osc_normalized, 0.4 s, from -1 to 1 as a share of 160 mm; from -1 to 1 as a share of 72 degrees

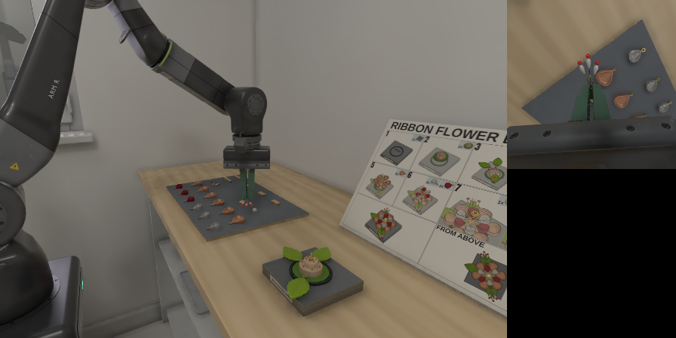R 559 22 87, 0 1 -100, -86 52 1, 5. Base. Camera 247 -601 346, 45 85 -27, 88 -47 -1

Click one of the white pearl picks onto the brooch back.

[-0.100, -0.682, -0.003, -0.004, 0.000, -0.198, 1.00, 0.000, 0.000, 0.000]
